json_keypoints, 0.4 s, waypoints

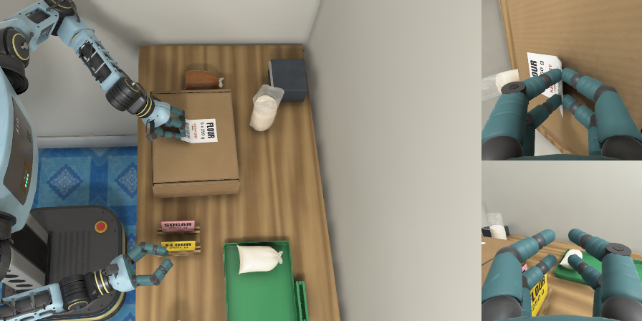R 409 -199 209, 95 29 9, 29 -96 2, 14, tips 18 -15 131, 19 16 131, -19 16 131, -19 -15 131. L 462 193 122, 64 -10 -76, -76 -1 -65, 0, tips 19 5 131, 19 -6 130, -19 -6 130, -19 6 130. Base. Camera 459 -496 1465, 12 40 -91, 99 -9 9
{"right": {"points": [294.9, -233.5, 198.9, 404.4, -182.4, 208.8, 414.2, -215.2, 209.6], "thumb": [18.2, -14.9, 130.8], "index": [18.6, 15.5, 130.6], "middle": [-18.6, 15.6, 131.1], "ring": [-18.6, -14.8, 131.1]}, "left": {"points": [384.8, 204.7, 213.1, 454.5, 193.3, 115.6, 469.8, 193.4, 128.6], "thumb": [18.7, 5.3, 130.5], "index": [18.6, -6.5, 129.8], "middle": [-18.6, -5.9, 130.3], "ring": [-18.6, 5.8, 130.1]}, "base": [0.0, 0.0, 0.000]}

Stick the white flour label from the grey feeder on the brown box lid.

{"right": {"points": [294.4, -232.3, 198.8, 404.3, -182.1, 209.0, 413.9, -215.1, 209.9], "thumb": [18.2, -15.6, 130.9], "index": [18.6, 16.0, 130.6], "middle": [-18.6, 15.5, 131.0]}, "left": {"points": [387.3, 205.5, 221.0, 457.1, 193.7, 123.6, 472.7, 193.9, 136.9], "thumb": [18.7, 7.1, 130.2], "index": [18.6, -7.5, 129.8], "middle": [-18.6, -6.9, 130.3], "ring": [-18.6, 6.8, 130.0]}, "base": [0.2, -0.5, 0.000]}
